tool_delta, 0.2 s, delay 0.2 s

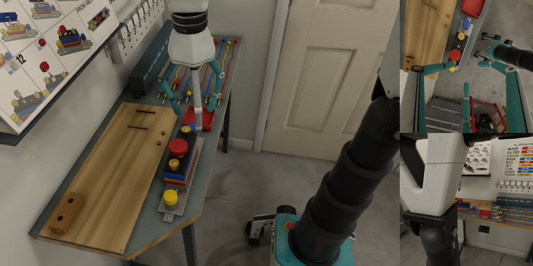R -22 419 458, 0 100 0, 92 0 -38, 68, tips 0 -41 199, 35 20 199, -35 20 199. Base. Camera 663, -2 72 69, 100 3 0

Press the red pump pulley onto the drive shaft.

done
